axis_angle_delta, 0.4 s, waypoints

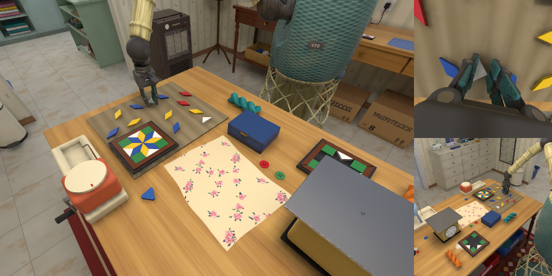R 572 -620 33, 0 0 -100, 80 -60 0, 26. Base. Camera 1185 -66 577, -64 -29 -71, -40 92 -1

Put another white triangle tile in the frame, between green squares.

position: 0.2 6.6 5.5; rotation: 0.04 0.02 1.00 9.1; gripper: 2.0
base: 0.0 0.0 0.0
